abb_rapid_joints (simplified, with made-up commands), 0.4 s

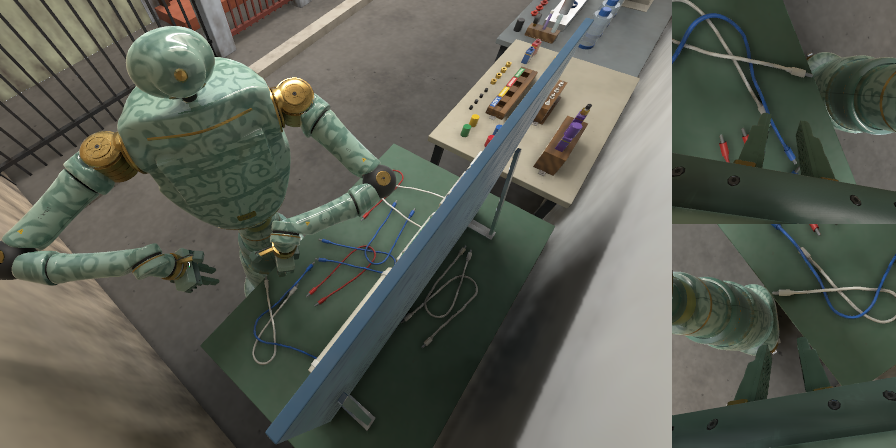R joints 78 61 -98 136 95 -68 -1, 297 -146 997, -3 40 -92, 100 8 0, 30. L joints 66 33 -91 119 90 -86 14, 324 49 943, -3 -26 -96, -99 12 0, 30. Torso joints 417. Base. Camera 766 123 1859, -49 13 -86, 35 93 -6
T_ROB_R: MoveAbsJ [78.1,60.5,-98.2,135.6,95.3,-68.2,-1.2], v10, fine, tool0;
T_ROB_R: g_MoveTo 29.5;
T_ROB_L: MoveAbsJ [66.1,33.3,-90.8,119.4,89.7,-86.2,14.5], v10, fine, tool0;
T_ROB_L: g_MoveTo 29.6;
Set_torso [417.5];
Set_base [0.0,0.0,0.0];

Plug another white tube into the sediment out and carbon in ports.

T_ROB_R: MoveAbsJ [76.6,59.5,-96.6,128.0,112.2,-69.9,-35.2], v80, fine, tool0;
T_ROB_L: MoveAbsJ [64.3,28.6,-89.7,109.3,98.2,-84.2,-19.2], v150, fine, tool0;
Set_base [0.0,-0.1,0.0];
